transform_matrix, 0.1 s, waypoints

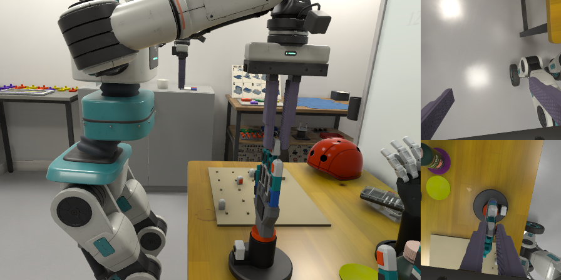R 417 -470 279, 0 0 -100, -100 -1 0, 17. L 220 381 275, 0 0 -100, 0 -100 0, 128. Base. Camera 265 -973 432, 7 95 -29, 100 -5 5
right matrix: 0.009 -1.000 0.003 0.417 -1.000 -0.009 0.003 -0.470 -0.003 -0.003 -1.000 0.279; gripper: 0.017
left matrix: 1.000 0.000 0.000 0.220 0.000 -1.000 0.000 0.381 0.000 0.000 -1.000 0.275; gripper: 0.128
base: 0.000 0.000 0.000

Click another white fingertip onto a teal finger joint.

right matrix: 0.004 -1.000 -0.002 0.417 -1.000 -0.004 0.002 -0.470 -0.002 0.002 -1.000 0.272; gripper: 0.000
left matrix: 1.000 0.000 0.000 0.221 0.000 -1.000 0.000 0.380 0.000 0.000 -1.000 0.275
base: 0.000 0.000 -0.001
